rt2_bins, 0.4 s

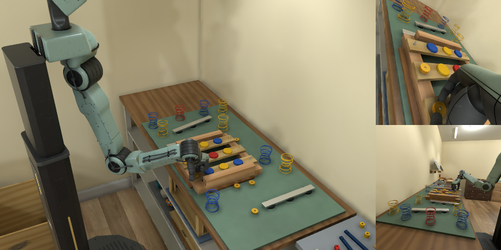R 427 -254 61, 0 0 -100, 82 57 0, 12, tips 22 34 129, 24 77 131, 8 52 89, -13 48 80. Camera -312 -1288 1112, 48 71 -52, 83 -56 -1

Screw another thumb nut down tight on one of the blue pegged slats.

0 128 128 128 128 128 71 255 129 139 124 129 119 123 128 128 123 128 128 124
